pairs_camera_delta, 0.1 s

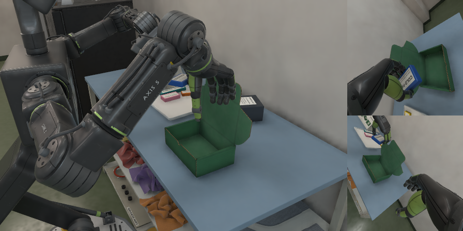R 77 -21 687, 10 86 49, 54 -46 70, 67, tips 15 5 125, 21 88 125, 4 88 125, -12 88 122, -28 90 109. L 26 -130 1070, 18 71 68, -87 -21 44, 53, tips 16 -13 124, 21 -80 125, 4 -81 125, -13 -78 122, -27 -90 109. Base. Camera 1437, -3 -88 -48

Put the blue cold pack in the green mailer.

R: position x=+0 y=+0 z=+0 grip=-1 thumb thumb_x=+0 thumb_y=+0 thumb_z=+0 ring ring_x=+0 ring_y=+0 ring_z=+0 little little_x=+0 little_y=+0 little_z=+0 | L: position x=+20 y=+48 z=-2 rotation rx=+0.3 ry=+7.4 rz=+4.1 grip=-15 thumb thumb_x=+1 thumb_y=-20 thumb_z=-3 index index_x=+0 index_y=+13 index_z=-1 middle middle_x=+0 middle_y=+8 middle_z=-1 ring ring_x=+0 ring_y=+1 ring_z=+0 little little_x=+0 little_y=+0 little_z=+0 | base forward=+0 left=+0 turn_left=+0.0
